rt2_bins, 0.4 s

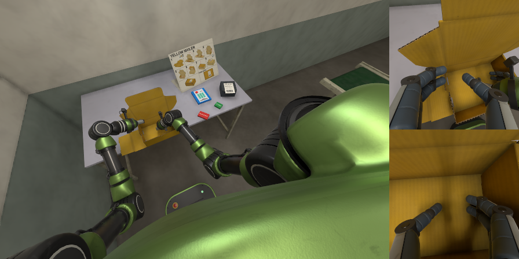R 621 -40 23, 44 -6 -90, 2 -100 7, 44, tips 0 -31 146, 12 30 147, -12 30 147. L 625 111 174, 65 -21 -74, -31 -95 0, 29, tips 0 24 146, 12 -22 147, -12 -22 147. Base. Camera 89 -28 821, 45 -21 -87, -42 -91 0

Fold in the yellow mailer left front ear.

0 128 128 128 128 128 128 139 128 128 128 128 128 128 128 128 128 178 112 127 121 107 125 194 128 128 128 128 128 128 128 128 128 128 128 128
